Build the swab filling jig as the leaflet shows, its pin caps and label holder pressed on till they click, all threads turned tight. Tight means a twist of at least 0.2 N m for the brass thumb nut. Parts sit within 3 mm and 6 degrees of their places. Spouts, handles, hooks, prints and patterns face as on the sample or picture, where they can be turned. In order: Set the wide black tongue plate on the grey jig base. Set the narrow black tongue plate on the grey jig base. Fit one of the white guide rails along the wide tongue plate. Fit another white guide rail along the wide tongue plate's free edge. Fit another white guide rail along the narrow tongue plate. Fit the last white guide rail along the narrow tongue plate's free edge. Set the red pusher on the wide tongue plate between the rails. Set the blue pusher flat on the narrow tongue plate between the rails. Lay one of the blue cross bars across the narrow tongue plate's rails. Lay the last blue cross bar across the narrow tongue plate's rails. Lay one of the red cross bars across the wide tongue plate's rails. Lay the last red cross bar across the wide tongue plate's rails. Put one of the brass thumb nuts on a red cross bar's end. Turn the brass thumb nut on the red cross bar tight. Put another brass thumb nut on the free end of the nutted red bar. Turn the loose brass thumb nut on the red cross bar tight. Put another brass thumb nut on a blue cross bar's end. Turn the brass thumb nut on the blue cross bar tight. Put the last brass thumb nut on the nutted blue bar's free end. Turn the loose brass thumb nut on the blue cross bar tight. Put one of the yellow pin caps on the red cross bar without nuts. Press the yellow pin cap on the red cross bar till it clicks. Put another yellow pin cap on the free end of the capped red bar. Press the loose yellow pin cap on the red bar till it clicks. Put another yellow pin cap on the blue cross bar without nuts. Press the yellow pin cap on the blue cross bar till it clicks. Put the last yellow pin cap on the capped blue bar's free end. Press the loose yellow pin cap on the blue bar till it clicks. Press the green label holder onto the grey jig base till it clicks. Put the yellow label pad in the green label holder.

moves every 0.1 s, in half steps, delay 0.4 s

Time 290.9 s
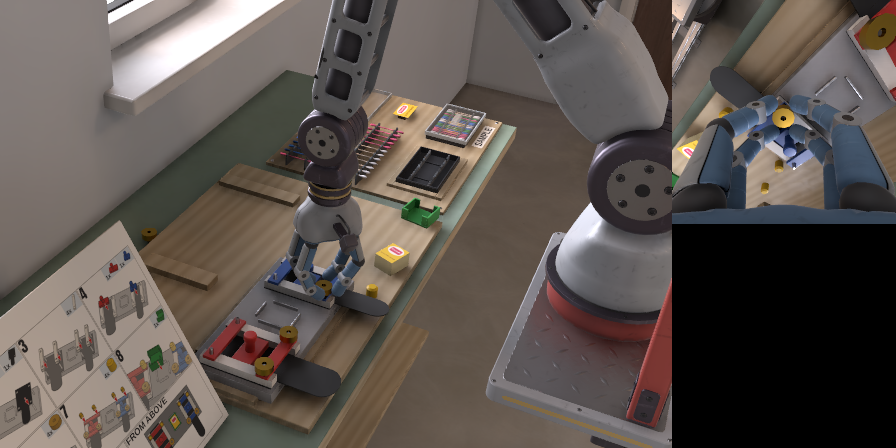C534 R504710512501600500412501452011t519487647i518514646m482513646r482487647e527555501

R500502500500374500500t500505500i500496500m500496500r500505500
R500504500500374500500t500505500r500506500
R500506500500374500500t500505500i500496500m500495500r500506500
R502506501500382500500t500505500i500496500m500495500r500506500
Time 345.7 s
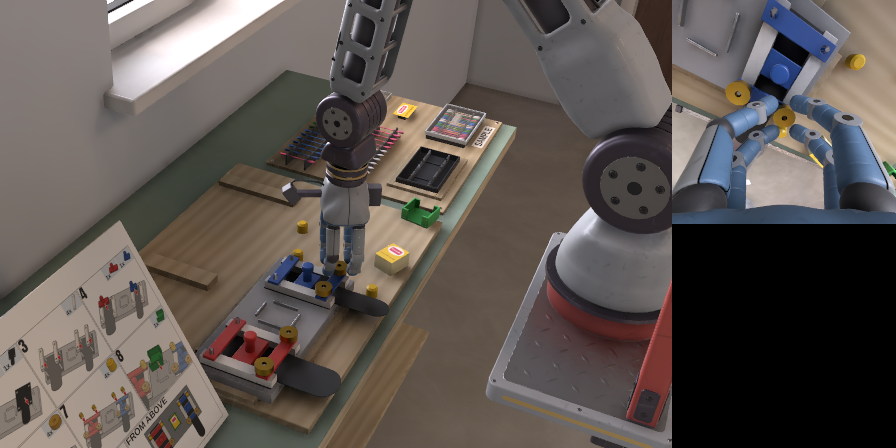C534 R510709524500600500477500597011t519487647i518514646m482513647r482487647e532555511

R500500500500374500500
R500500500500374500500
R500500500500374500500
R500500500500374500500
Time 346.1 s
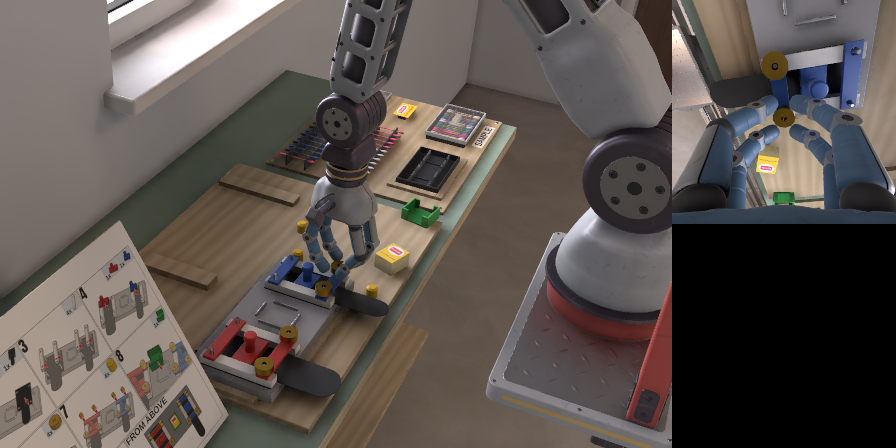C534 R510710524500600500410500543011t519487647i518514646m482513647r482487647e532555511

R500500500500374500500
R500500500500374500500
R500500500500374500500t500502500i500499500m500498500r500502500
R500502500500374500500t500505500i500495500m500495500r500505500
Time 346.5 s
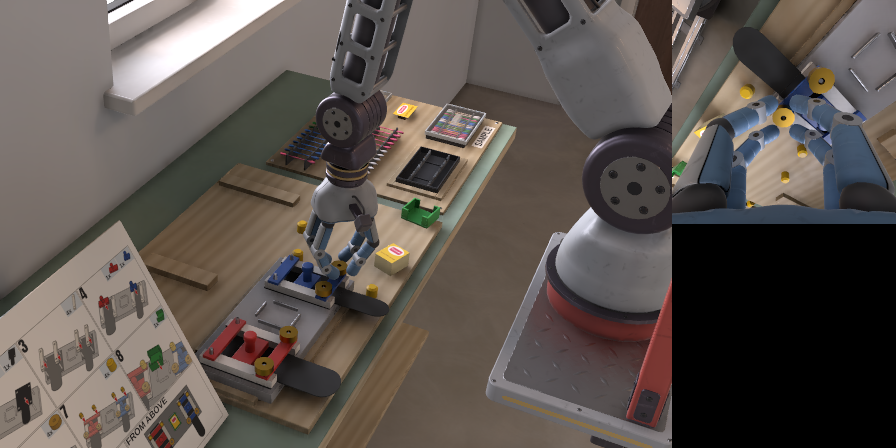C534 R510710524500600500410500456011t519487647i518514646m482513647r482487647e532555511

R500504500502374501500t500505500
R500506500502374501500t500505500i500495500m500495500r500505500
R500506500501382498500t500505500i500495500m500495500r500505500
R500504500501424498500i500495500m500495500r500505500
